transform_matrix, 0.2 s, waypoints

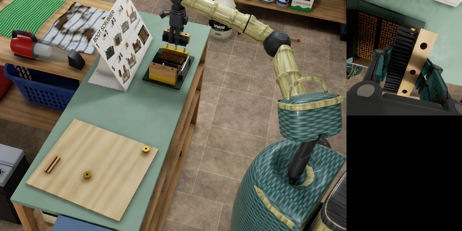R 902 -444 139, 1 0 -100, 37 -93 1, 51. Camera -99 867 1417, 40 -53 -75, -76 -65 5
matrix: 0.927 0.375 0.007 0.902 0.375 -0.927 -0.003 -0.444 0.005 0.005 -1.000 0.139; gripper: 0.051

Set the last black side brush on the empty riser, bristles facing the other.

matrix: 0.927 0.374 0.007 0.902 0.374 -0.927 -0.003 -0.444 0.006 0.005 -1.000 0.128; gripper: 0.046
